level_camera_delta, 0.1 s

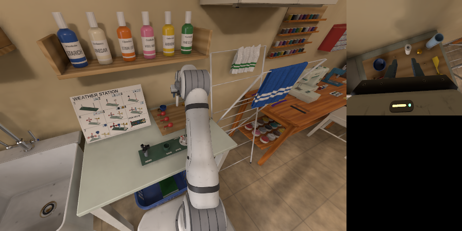R 29 516 845, -9 88 46, 98 1 19, 39. Base. Camera 660, 0 65 76, 100 0 0

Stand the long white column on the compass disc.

R507506525501503499500 B500500500
